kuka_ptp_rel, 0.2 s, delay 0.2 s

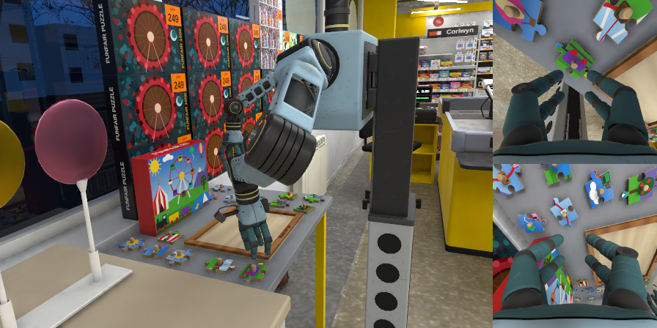R joints 97 44 -124 92 -80 56 56, 498 -220 166, 2 11 -99, -97 24 1, 31, tips 19 -23 131, 19 24 131, -19 24 131, -19 -24 131. L joints -24 65 -28 135 -139 75 5, 200 233 75, -10 -9 -99, 68 -73 0, 32, tips 19 24 131, 19 -24 131, -19 -24 131, -19 24 131. Torso joints 794. Base. Camera -156 1012 518, 42 -87 -25, -90 -42 -5

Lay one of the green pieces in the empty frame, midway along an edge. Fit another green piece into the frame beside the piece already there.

R: PTP_REL {A1 -5.67, A2 -0.75, A3 1.98, A4 -8.33, A5 3.16, A6 -0.43, A7 -15.06}
R: GRIP(32.4)
L: PTP_REL {A1 0.08, A2 -0.34, A3 -0.30, A4 -0.52, A5 -0.30, A6 -0.25, A7 -0.22}
